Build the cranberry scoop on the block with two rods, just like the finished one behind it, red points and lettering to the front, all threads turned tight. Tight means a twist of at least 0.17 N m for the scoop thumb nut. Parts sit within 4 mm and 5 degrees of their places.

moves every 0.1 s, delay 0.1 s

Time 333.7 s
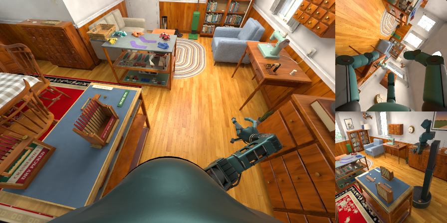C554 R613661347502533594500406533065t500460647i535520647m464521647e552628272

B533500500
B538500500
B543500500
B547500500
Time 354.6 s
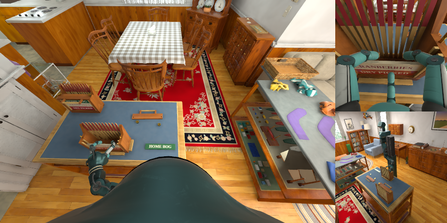C554 R407677313498544590586547479064t500459647i534520646m466520646e488649246

R499481486493508517500t500500501
R501477491491511522500
R503475495490512525500
R506475498490513527500
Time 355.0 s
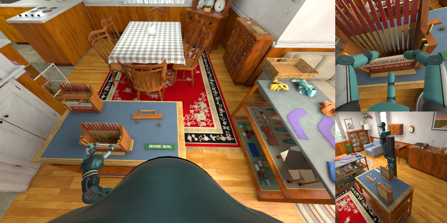C554 R407669308496553585567564463066t500459648i536521648m464521649e487649246

R509476500490514527500
R512478501490514526500
R514479502491514526500
R517482504491514527500
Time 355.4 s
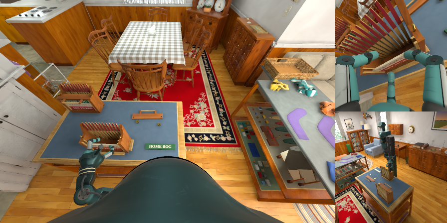C554 R411659307489563577528577442066t500459648i536521648m464521649e488649246

R519485506491514527500
R521488508491515526500
R522489508492515526500
R523491508492516526500
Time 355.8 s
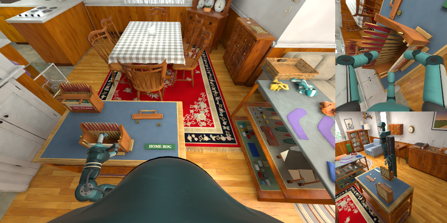C554 R420653310478566572483570431066t500459648i536521648m464521649e491650246

R523494508492516526500
R524496509492516525500
R524497509492516525500
R523498508493517526500
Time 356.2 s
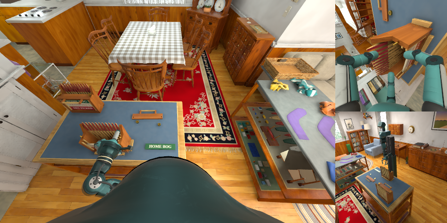C554 R430650313469564570443546432066t500459648i536521648m464521649e495650246

R522500508494518525500
R522501508494518525500
R522503508494518525500
R521504508495519525500
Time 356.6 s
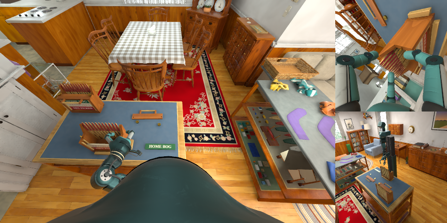C554 R439650317464558573415512448066t500459648i536521648m464521649e500650244

R520505507495519525500
R519506507495519525500
R519508507495520524500
R518509507496520524500
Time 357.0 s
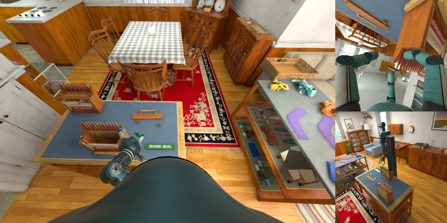C554 R448652320465550579407475475066t500459648i536521648m464521649e503650243

R516509506497519522500
R510506503498512514500
R504502501
hold
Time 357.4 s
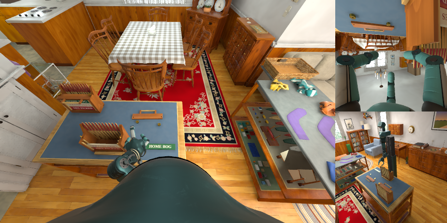C554 R454655322471545584413450496066t500459648i536521648m464521649e505650241

hold
R506505503498509509500
R512510505497518519500
R515512505496522523500
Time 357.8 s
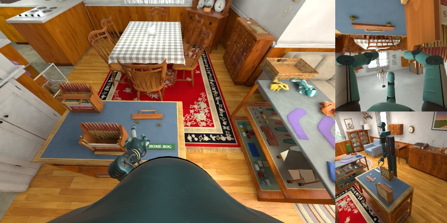C554 R456657323474544586418442505066t500459648i536521648m464521649e505650241

R515513504496522523500
R514514504496523522500
R513514504496523521500
R512513504496524521500
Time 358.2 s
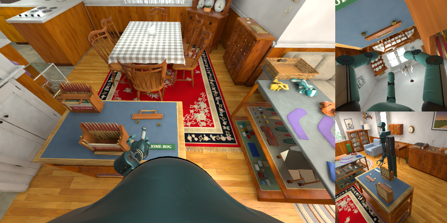C554 R462662325490542590448420532066t500459648i536521648m464521649e505650240

R512513503495524520500
R511512503495524520500
R511512502495525519500
R510512502494525519500
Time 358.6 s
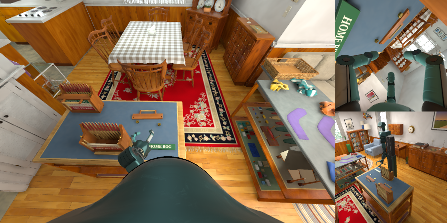C554 R468668327509548587489413549066t500459648i536521648m464521649e503650241

R510511502493525518500
R509511502493526518500
R509511501493526517500
R509511501493526517500
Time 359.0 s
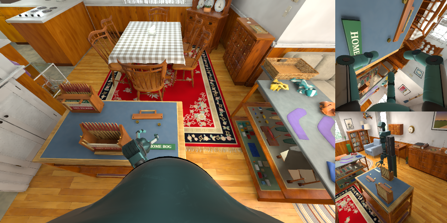C554 R472674327526561575532422553066t500459648i536521648m464521649e500650245

R510510500493526516500
R509510501493526516500
R509510501492526516500
R509510501492527516500
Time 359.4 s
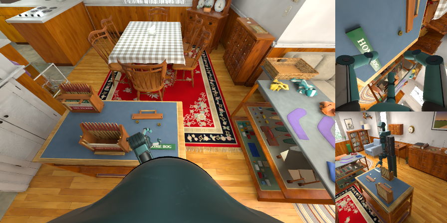C554 R477679327535576555569439540066t500459648i536521648m464521649e498650249

R509509501492527515500
R509509500492526515500
R510509500492526515500
R510509500491527515500
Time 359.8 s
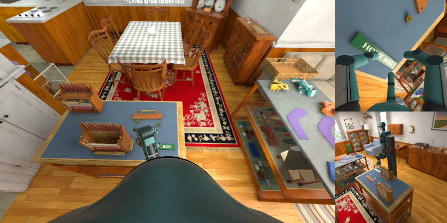C554 R481683326533589531591462514066t500459648i536521648m464521649e497650253

R510508500491527515500
R509508501491526515500
R510508500491526514500
R510508500491526514500
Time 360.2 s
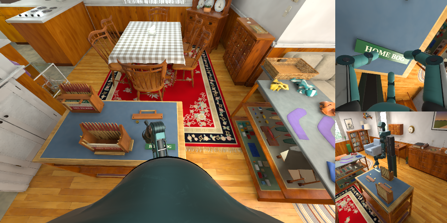C554 R484687326519598507596483479066t500459648i536521648m464521649e499649257

R509510500492524513500
R507516500494518510500
R504521499496511506500
R502519499
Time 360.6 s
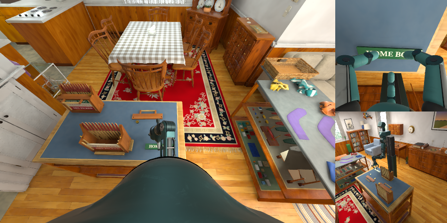C554 R487693325501600492587495451066t500459648i536521648m464521649e500649257

R500514500500501500500
R500507500
hold
hold
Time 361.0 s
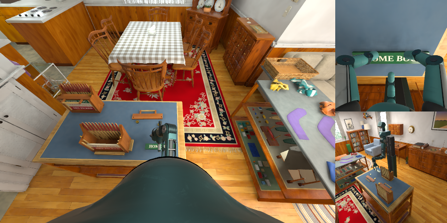C554 R487698325500600491586495449066t500459648i536521648m464521649e501649256

R500507500
R499514501500500501500
R499518501
R499517501
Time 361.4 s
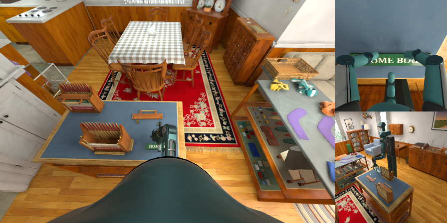C554 R487702325499600491586496449066t500459648i536521648m464521649e500649256

R500517500
R500516499
R500516499t500504495i495497493m505497492
R500516500t500509491i490494490m509495488
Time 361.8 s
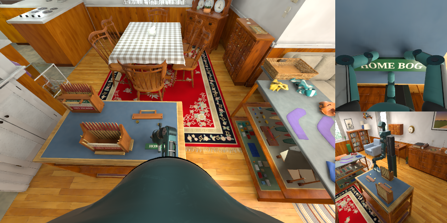C554 R487705328499600494586498449066t500459647i536521646m465520649e500650257

Rt500513490i487493491m510494489
Ri489494495m497502503
Ri501500500
Rt500505499
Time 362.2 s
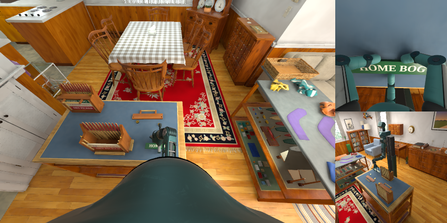C554 R487707326498600493586498449051t500469637i527516638m467519641e501649255

Rt500504500i503502502
Rt500506499
Rt500508499
hold
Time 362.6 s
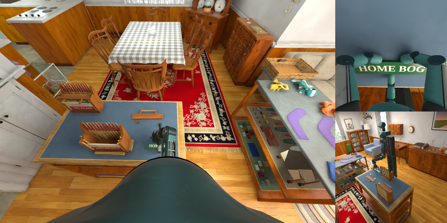C554 R487707326499600492586497449051t500469638i528516638m467519642e501649256

Rt500508498
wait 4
Rt500496500i500500499m503498500
Rt500498499i497498498m507496498
Rt500501498i494497497m510494497
Rt500503499i493496498m511494498
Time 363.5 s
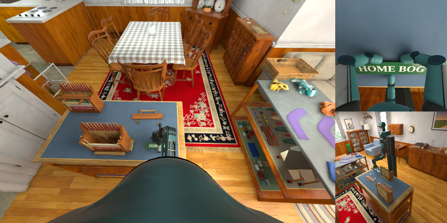C554 R487708326499600491586496448051t500469637i527516637m467519641e501649256

hold
Rm510494498
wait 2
R502494497
R501483497501497499500
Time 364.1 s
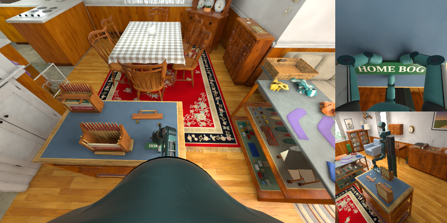C554 R487707326499600491586496449048t500470637i526515637m468518642e501649256

R498472500505489496500t500502499i496497496m509495496
R495467501508479491500t500502497m508495495
R492471502512470487500t500503497i496498497m509495495
R491478502514464485500m510494495
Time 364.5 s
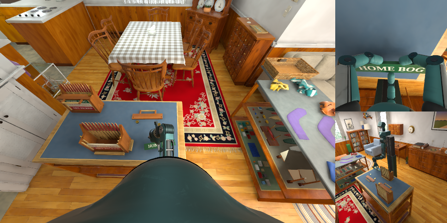C554 R485694326512599505596490474045t500471635i524514635m469518641e499650255

R490482502515460484500
R490483503515460483500
R490483503515460483500
R490482503514460483500
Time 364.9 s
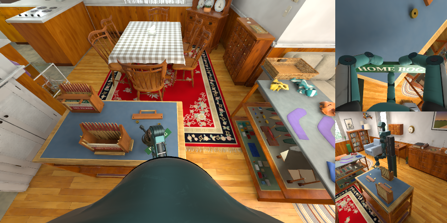C554 R481686328523589538590465527045t500471635i524514635m469518641e499650250

R490483503514461483500
R489483503514461482500
R489482503514461481500
R489482503513461481500
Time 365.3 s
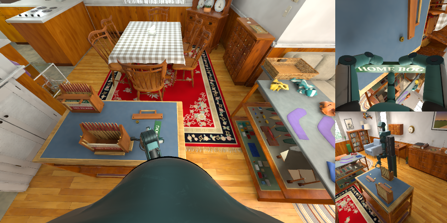C554 R477678330514573567549436559045t500471635i524514635m469518641e500650245

R488482503513461480500
R487481502513461479500
R486480502512461478500
R485480501511462477500
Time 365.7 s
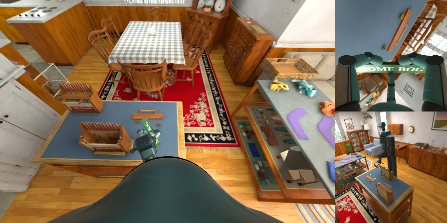C554 R471669332490558581490418557045t500472635i524514635m469518641e501650242

R484479500511463476500
R483478500510463474500
R482478500510464473500
R481478499509465472500
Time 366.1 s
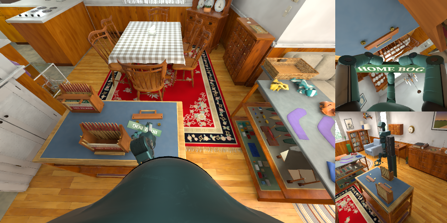C554 R463660332466554577436426523045t500472635i524514635m469518641e501650244

R480479498509465471500
R479480497509466470500
R478481497510467469500
R477482496510469469500
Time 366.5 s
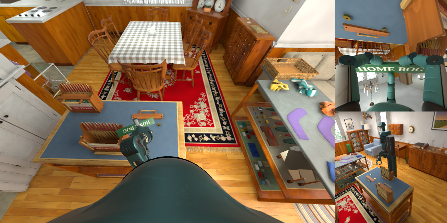C554 R454651330456562564411463475045t500472635i524514635m469518641e496650249

R475484495510470468500
R474485494511470466500
R473487493511472465500
R472488492512473465500
